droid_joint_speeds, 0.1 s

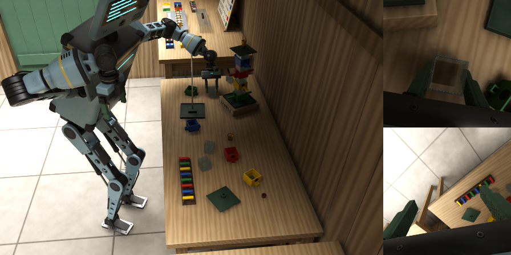R joints 30 115 24 118 -52 102 -140, 322 -389 1194, 1 2 -100, 7 100 2, 103. L joints 67 77 -67 89 -72 54 -69, 455 456 790, 19 -42 -89, -91 -41 0, 47. Torso joints 429. Base. Camera 965 -1355 1968, -26 74 -61, 95 33 -1

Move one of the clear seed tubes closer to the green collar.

[0.19, -0.34, -0.40, -0.13, -0.25, -0.13, 0.80, 0.36, 0.00, 0.03, 0.01, 0.01, 0.01, 0.01, -0.01, 0.37, 0.000, 0.000, 0.000, 0.00]
